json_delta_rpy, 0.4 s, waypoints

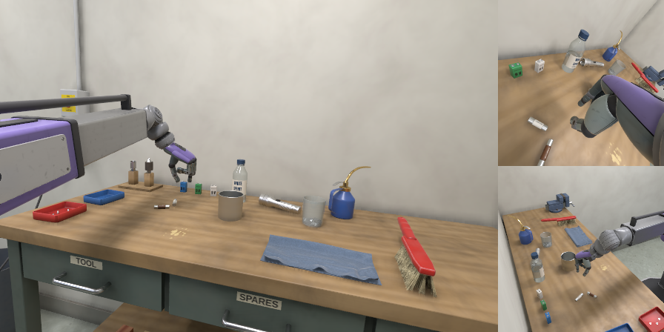R 854 75 111, 13 8 -99, 43 -90 -2, 9, tips 15 28 122, 15 68 123, 6 36 87, -8 31 78, -18 32 70. Camera 70 -331 310, 96 22 -16, 23 -97 7

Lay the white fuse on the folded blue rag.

{"arm": {"position": {"x": 25.3, "y": 50.8, "z": -20.9}, "rotation": {"roll": 0.3, "pitch": -0.9, "yaw": 0.8}, "thumb": {"thumb_x": -0.3, "thumb_y": -0.7, "thumb_z": 0.0}, "index": {"index_x": -0.2, "index_y": 0.4, "index_z": 0.3}, "middle": {"middle_x": 0.0, "middle_y": 0.1, "middle_z": 0.2}, "little": {"little_x": 0.1, "little_y": -0.2, "little_z": 1.4}}}
